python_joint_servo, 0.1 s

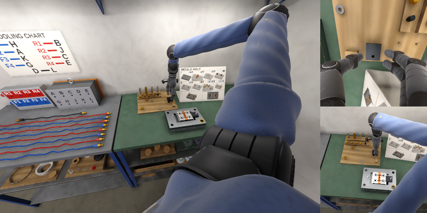R joints -27 115 10 106 -66 15 151, 617 -673 74, 2 -1 -100, 83 -55 2, 52, tips 0 -38 176, 15 36 178, -15 36 178. Torso joints 664. Base. Head -44 40. Camera 116 -68 609, 55 -52 -65, -69 -72 0
arm.servo_j([-0.464, 2.000, 0.179, 1.843, -1.146, 0.257, 2.629])
arm.gripper.move(0.052)
arm.move_thumb(0.000, -0.038, 0.176)
arm.move_index(0.015, 0.036, 0.178)
arm.move_middle(-0.015, 0.036, 0.178)
torso.move(0.664)
base.move(0.000, 0.000, 0.000)
head.move(-0.761, 0.699)

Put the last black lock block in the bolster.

arm.servo_j([-0.475, 1.995, 0.178, 1.844, -1.137, 0.247, 2.628])
arm.move_thumb(0.000, -0.039, 0.176)
head.move(-0.760, 0.699)
